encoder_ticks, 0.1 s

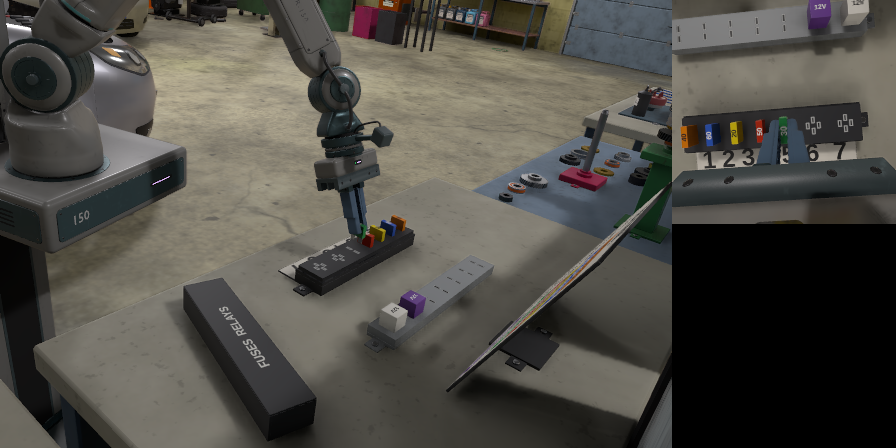R joints -26 33 -9 114 -27 17 61, 575 130 79, 36 -10 -93, -29 -96 0, 8. Torso joints 589. Camera 826 -680 493, -30 85 -44, 91 39 12
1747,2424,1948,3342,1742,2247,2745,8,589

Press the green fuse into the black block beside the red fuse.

1726,2439,1926,3350,1733,2225,2763,0,589
